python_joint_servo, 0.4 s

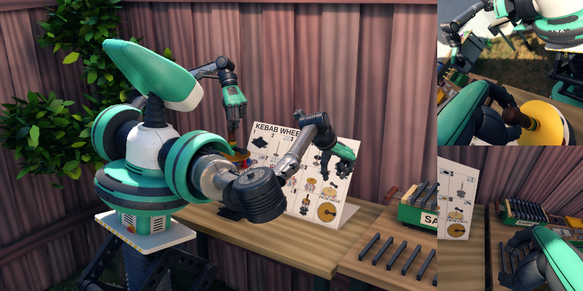R joints 78 114 -52 132 -90 66 -132, 391 -393 301, 5 16 -99, 94 -34 -1, 34, tips 15 22 124, 24 71 126, 6 71 126, -10 40 66, -22 39 59. L joints 112 40 -79 97 134 -87 -54, 406 51 356, 0 0 -100, 46 89 0, 29, tips 14 -24 125, 24 -67 126, 6 -69 125, -10 -43 56, -22 -42 50. Torso joints 225. Base. Camera -680 -1113 888, 62 70 -36, 74 -67 -5
right.servo_j([1.360, 1.988, -0.903, 2.298, -1.566, 1.150, -2.304])
right.gripper.move(0.034)
right.move_thumb(0.015, 0.022, 0.124)
right.move_index(0.024, 0.071, 0.126)
right.move_middle(0.006, 0.071, 0.126)
right.move_ring(-0.010, 0.040, 0.066)
right.move_little(-0.022, 0.039, 0.059)
left.servo_j([1.949, 0.707, -1.378, 1.689, 2.337, -1.517, -0.944])
left.gripper.move(0.029)
left.move_thumb(0.014, -0.024, 0.125)
left.move_index(0.024, -0.067, 0.126)
left.move_middle(0.006, -0.069, 0.125)
left.move_ring(-0.010, -0.043, 0.056)
left.move_little(-0.022, -0.042, 0.050)
torso.move(0.225)
base.move(0.000, 0.000, 0.000)

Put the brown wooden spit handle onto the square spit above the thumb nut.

right.servo_j([1.359, 1.987, -0.906, 2.298, -1.570, 1.148, -2.304])
right.move_thumb(0.015, 0.023, 0.124)
right.move_little(-0.021, 0.040, 0.059)
left.servo_j([2.141, 0.922, -1.515, 2.049, 1.975, -1.149, 0.020])
left.gripper.move(0.039)
left.move_thumb(0.015, -0.020, 0.125)
left.move_index(0.024, -0.074, 0.126)
left.move_middle(0.006, -0.073, 0.125)
left.move_ring(-0.010, -0.042, 0.059)
left.move_little(-0.022, -0.041, 0.053)
torso.move(0.226)
